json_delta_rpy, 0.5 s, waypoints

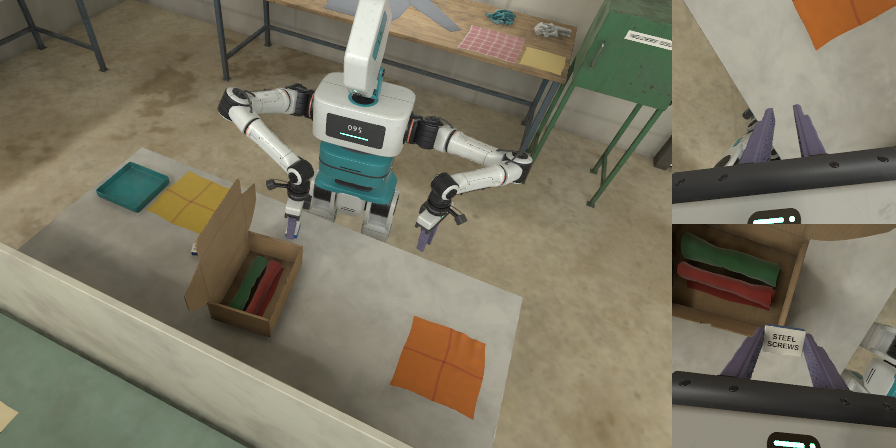R 446 -109 189, 1 -10 -100, -99 -15 1, 60. L 388 323 227, 0 0 -100, 91 -42 0, 30. Base. Camera 1344 238 1327, -64 -14 -75, -30 95 7

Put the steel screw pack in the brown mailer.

{"right": {"position": {"x": 88.0, "y": 5.2, "z": -52.1}, "rotation": {"roll": 0.4, "pitch": -0.2, "yaw": -7.5}, "grip": 0.43}, "left": {"position": {"x": -0.3, "y": 0.2, "z": 0.1}}, "base": {"forward": 0.0, "left": -0.1, "turn_left": 0.0}}
